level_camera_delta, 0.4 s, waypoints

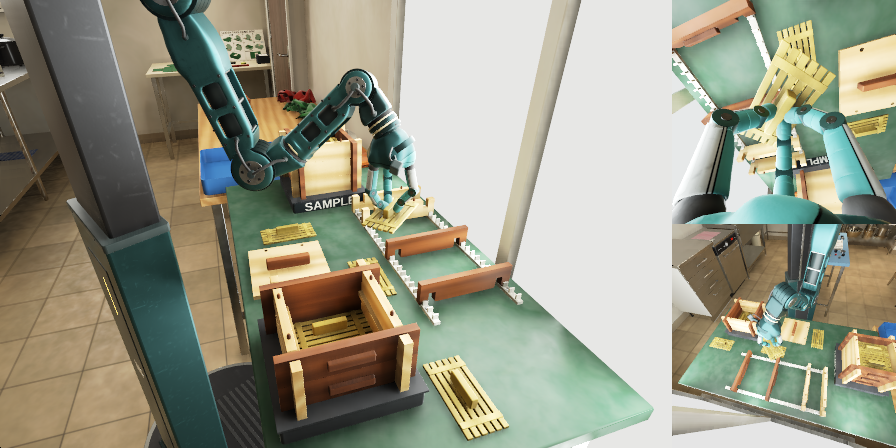R 103 393 755, 1 100 0, -86 0 52, 7, tips 0 -18 151, 7 4 149, -7 4 149. Base. Camera 562, -1 50 86, 100 2 0

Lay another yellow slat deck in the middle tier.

R440479365500545499493t500527483i485491489m515491489 B500500500
